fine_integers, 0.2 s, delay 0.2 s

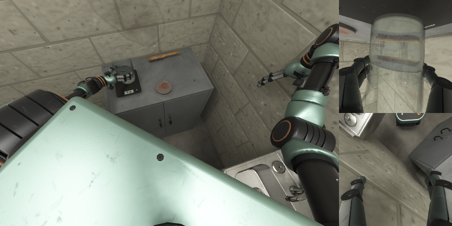R 657 -234 1163, 0 0 -100, 0 100 0, 126, tips 0 -75 146, 12 74 147, -12 74 147. L 515 576 1016, 95 -17 -26, 17 98 0, 103, tips 0 61 146, 12 -59 147, -12 -60 147. Camera 111 34 1641, 39 21 -90, 47 -88 0
65732,-23446,116266,0,-31389,55,12610,0,-7487,14559,1151,7361,14675,-1152,7361,14675,51470,57562,101579,1561,18303,-1266,10332,0,6123,14641,1152,-5860,14749,-1151,-5979,14716

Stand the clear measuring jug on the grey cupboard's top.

65662,-23716,116222,-4,-31405,16,12610,0,-7487,14560,1152,7360,14675,-1152,7360,14675,56715,49286,103189,1816,18271,-1430,8886,0,2605,14604,1152,-2963,14756,-1151,-2888,14715
